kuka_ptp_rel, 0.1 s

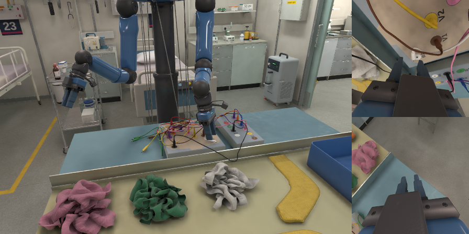R joints 42 3 122 0 -88 0, 432 -530 254, 45 -40 -80, -66 -75 0, 21. L joints -19 23 71 -13 -89 -109, 582 92 89, 15 19 -97, -78 62 0, 40. Torso joints 837. Base. Camera 1483 -239 630, -89 17 -42, 20 98 -3

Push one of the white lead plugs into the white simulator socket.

L: PTP_REL {A1 -1.64, A2 -0.57, A3 0.89, A4 -3.47, A5 -0.04, A6 1.69}
L: GRIP(40.3)
